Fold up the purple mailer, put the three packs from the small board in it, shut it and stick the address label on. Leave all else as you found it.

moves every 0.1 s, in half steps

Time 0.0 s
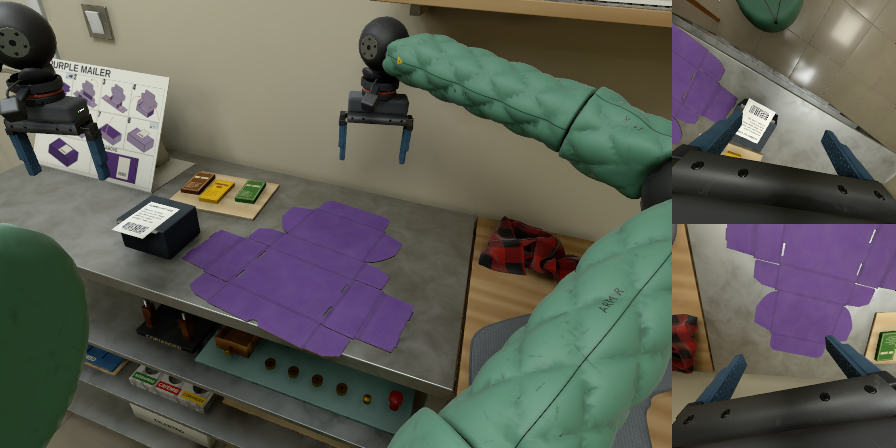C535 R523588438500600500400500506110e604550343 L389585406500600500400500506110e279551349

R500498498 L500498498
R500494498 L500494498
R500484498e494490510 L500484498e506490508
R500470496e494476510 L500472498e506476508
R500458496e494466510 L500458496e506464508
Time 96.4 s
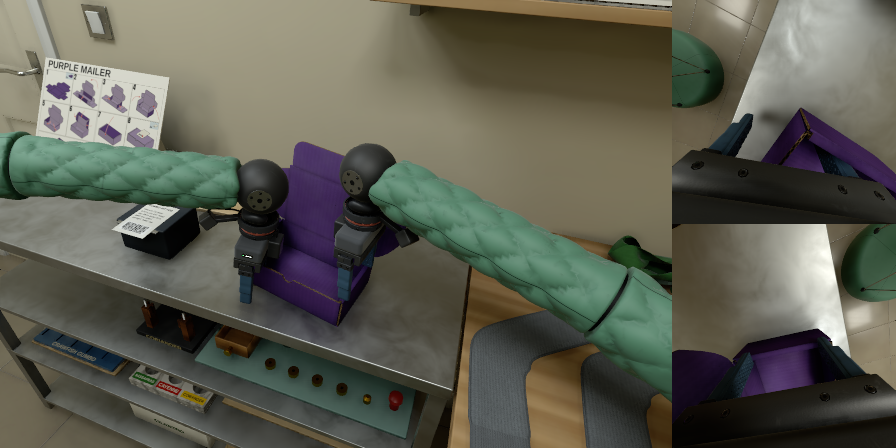C535 R515623386499600501453500412090e604583298 L466633393487599502514500599083e350566370

hold
hold
L494504504
L496510502
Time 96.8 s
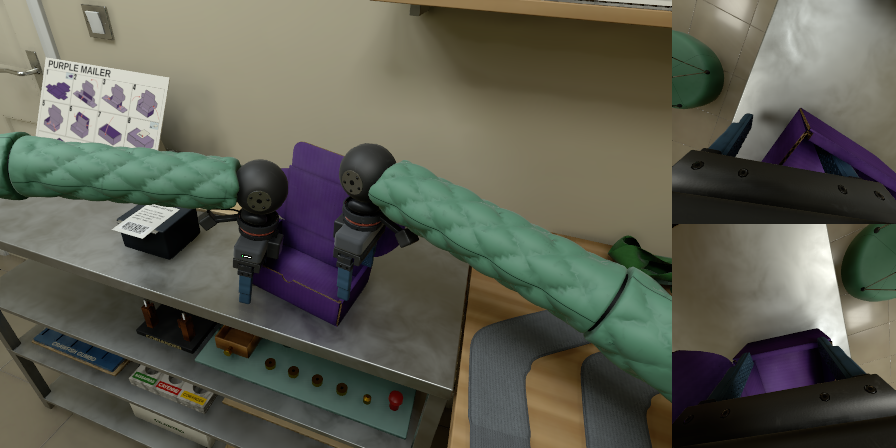C535 R514623386499600501453500412090e604583298 L466634393487599502515500599083e350566370

L502512498
L508512496
L522506490e528502511
L536496485e540496513
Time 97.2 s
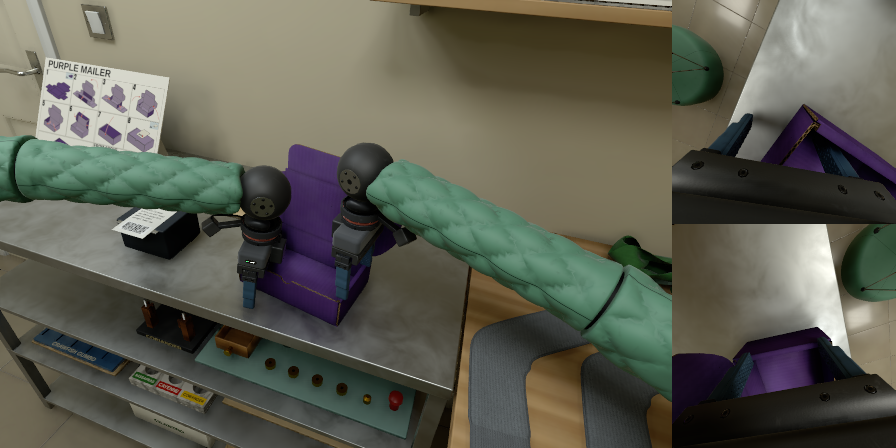C535 R514623386499600500453500412090e604583298 L468636392487599502512500599084e352566371

L538480485e538492511
L526464489e524486504
L512442494e512478498
L502426498e504472494
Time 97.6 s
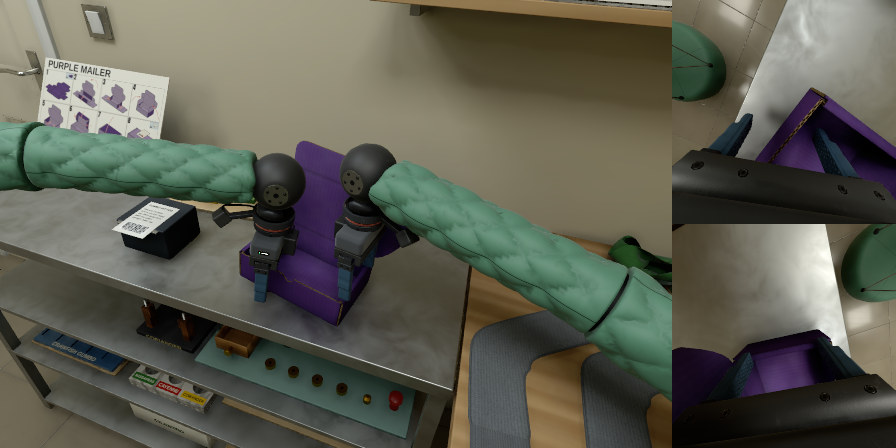C535 R515623386499600500452500412090e604582298 L473627390487599502511499599084e356562372

L500430502
L500448506500504498500
L498470518498510498500
L493488528498516496503
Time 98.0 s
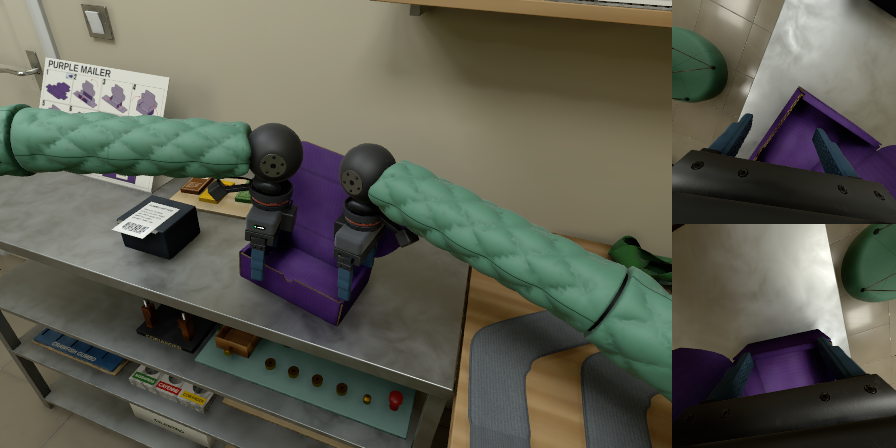C535 R515623386499600500452500412090e604583298 L473618393488599502516500599084e355558370

L491500538498524492500
L491502546498528490505
L489504550498528492500
L489504552498528492500e490520502
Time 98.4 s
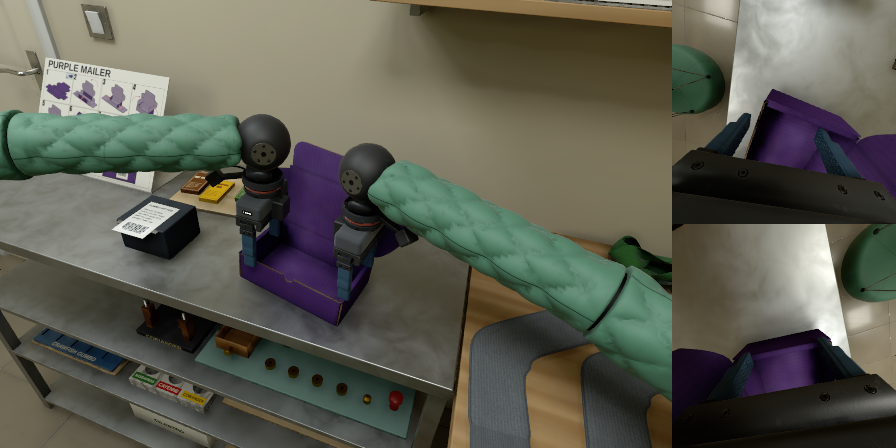C535 R515623386500600500452500412090e604582298 L470619403495600502535500594088e352563370

L491504546498528492500e492518502
L491502544498524492500e494516502
L491502536502514496500e502514504
L492504526504504498500
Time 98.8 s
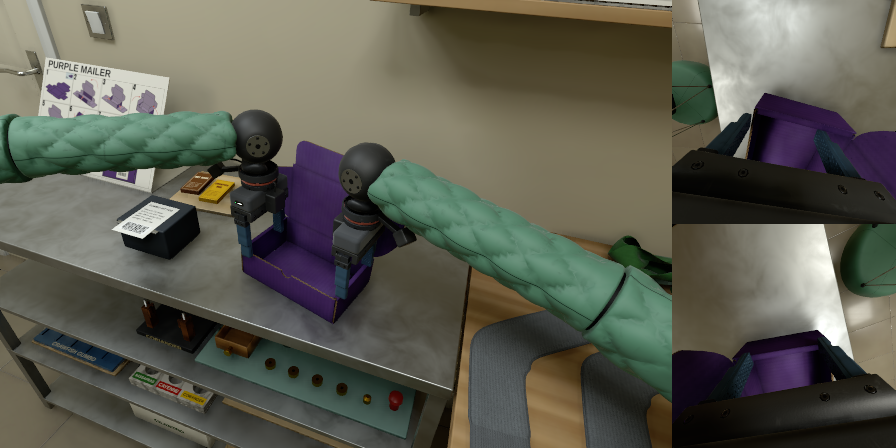C535 R514623386498600501450500414090e604583298 L470620409500600499551501586087e350566370

L492508516
L492510514
L494510512
L494510510
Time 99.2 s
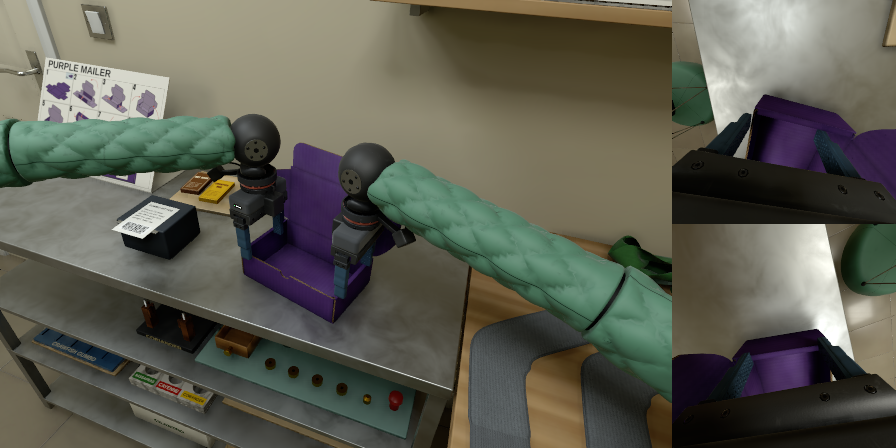C535 R513623387498600502450500414090e604583298 L469623410501600499552500586088e349567370

L494510510
L494512508
L494512508
L494514506
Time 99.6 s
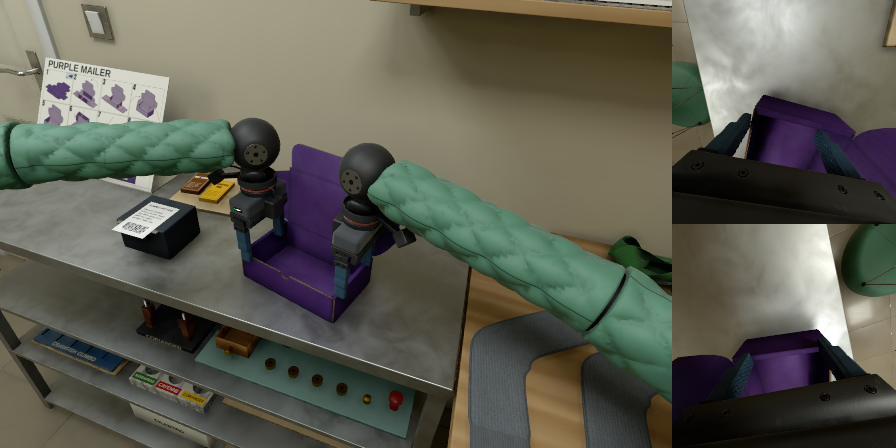C535 R513623387497600502451500413090e604583298 L470624410502600500552499586088e349568371

L494514506
hold
hold
L494510506
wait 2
R510532492 L496508502500498504500
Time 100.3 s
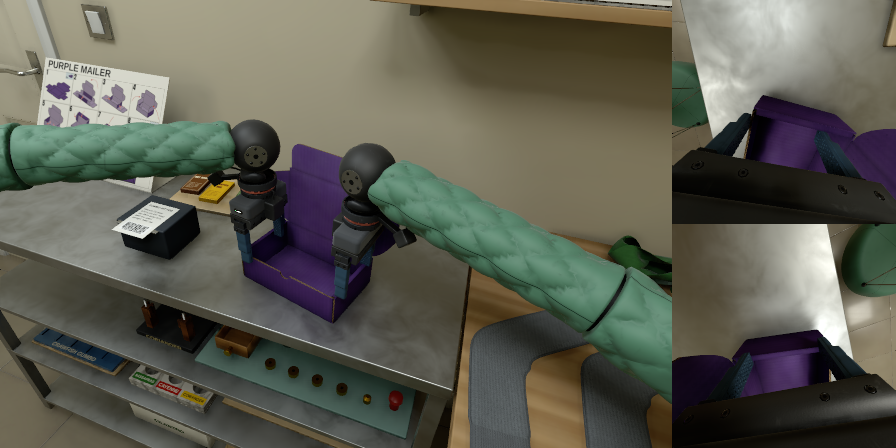C535 R513623387497600502451500413090e604583298 L470624410502600501552498586089e349568371

R508528494 L498506500500502504500
R506524496 L500502498500504504500
R504520498 L504498494500504504500
R502514498498500496500 L504492490500504502500
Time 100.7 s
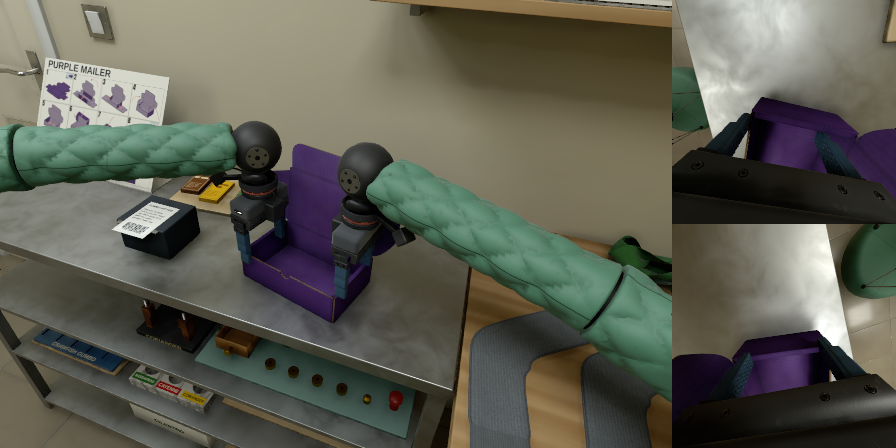C535 R514623387499600501451500413090e603583298 L470625410500600500555499583089e349569371

R498506498500502498500 L504486486
R498498496500506500500 L502478488
R496486492502510502500 L500472492e512490502
R496478490502510502500 L500470502e512488502
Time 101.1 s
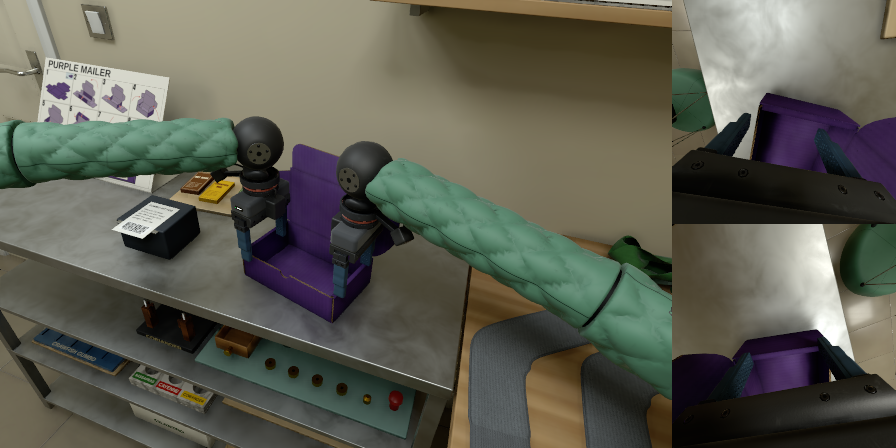C535 R513622387498600501448500415090e603582298 L470622409500600500556500583089e349567370

R496474490502508502500 L498472512
L497486526
L497500536
L499510530
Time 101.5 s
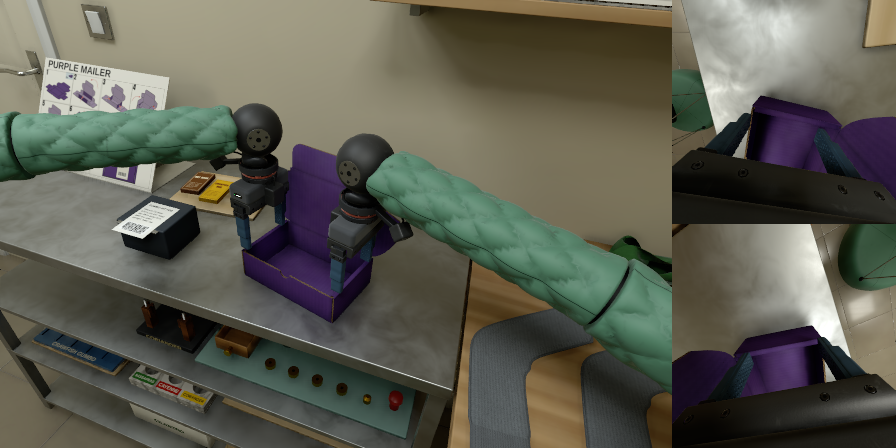C535 R512619386498600502445500417090e604581298 L469619414500600500556500583089e350566371

L500510514
L500508502
R500496496 L500508498
R500496496 L502510496
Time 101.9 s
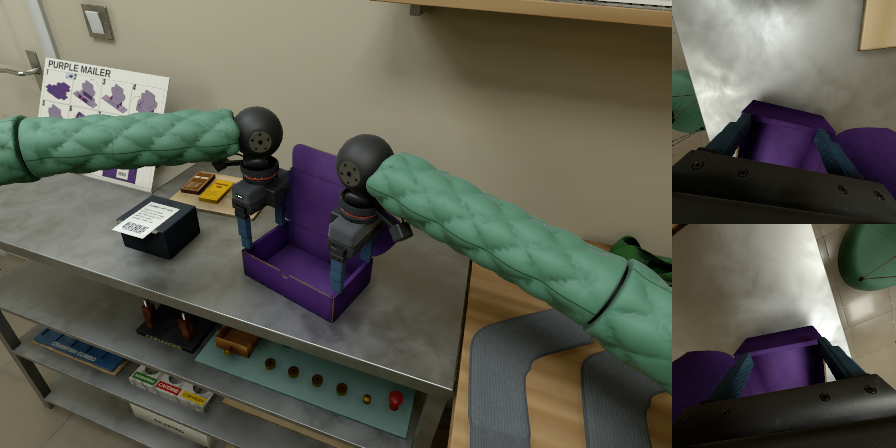C535 R512619386498600502445500416090e604581298 L469621416500600500556500583089e351567371

L502512496
L502512498
L500516498
L500520498
